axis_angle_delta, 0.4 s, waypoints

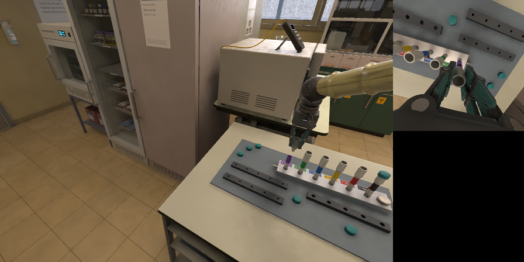R 806 -328 200, 0 -1 -100, 38 92 -1, 22. Base. Camera 139 12 671, 82 11 -56, 13 -99 0

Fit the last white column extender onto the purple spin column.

position: 0.2 0.1 -2.5; rotation: 0.32 -0.95 0.07 0.7; gripper: 1.4
base: 0.0 0.0 0.0
